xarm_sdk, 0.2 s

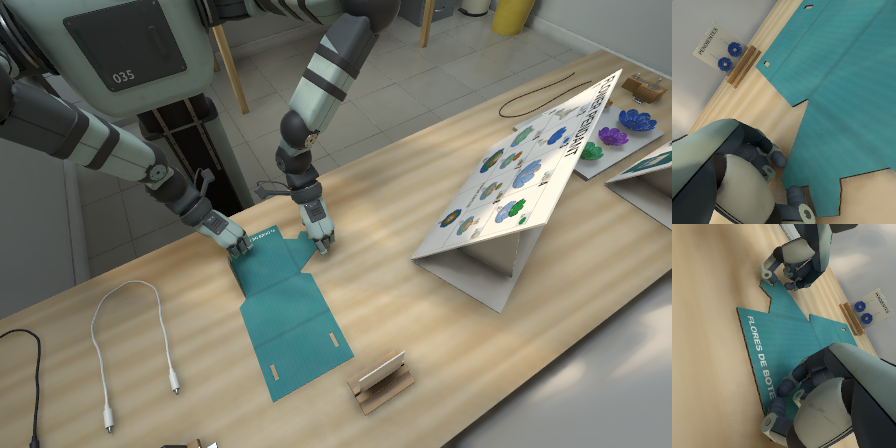R 369 12 0, 1 1 -100, 84 55 1, 0, tips 14 31 90, 16 47 91, 6 36 62, -8 34 56. L 446 168 -3, 0 0 -100, -100 2 0, 12, tips 14 -20 90, 15 -53 91, 5 -36 62, -9 -34 55. Base. Camera 805 54 608, -52 24 -82, 47 88 -5
right.set_servo_cartesian([368.8, 12.1, 0.0, 179.1, 0.1, 123.2])
right.set_gripper_position(0)
right.move_thumb(14.4, 31.2, 90.4)
right.move_index(15.5, 46.9, 91.3)
right.move_middle(5.7, 36.2, 61.9)
right.move_ring(-8.4, 34.0, 55.7)
left.set_servo_cartesian([446.5, 167.9, -3.1, -179.7, -0.1, -91.0])
left.set_gripper_position(131)
left.move_thumb(13.6, -19.9, 90.2)
left.move_index(14.8, -53.4, 91.0)
left.move_middle(4.8, -36.5, 62.4)
left.move_ring(-8.7, -34.2, 55.0)
base.move(0.0, 0.0, 0.0)

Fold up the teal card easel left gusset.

right.set_servo_cartesian([367.3, 11.0, -6.5, 179.6, 0.3, 123.3])
right.move_thumb(14.5, 31.2, 91.8)
right.move_index(14.5, 48.2, 93.9)
right.move_middle(5.7, 36.2, 62.0)
right.move_ring(-8.4, 34.2, 55.3)
left.set_servo_cartesian([443.9, 168.6, -6.9, -180.3, 0.0, -91.1])
left.set_gripper_position(0)
left.move_thumb(14.6, -24.9, 89.2)
left.move_index(15.8, -50.4, 90.0)
left.move_middle(4.8, -36.5, 60.4)
left.move_ring(-8.7, -34.2, 54.0)
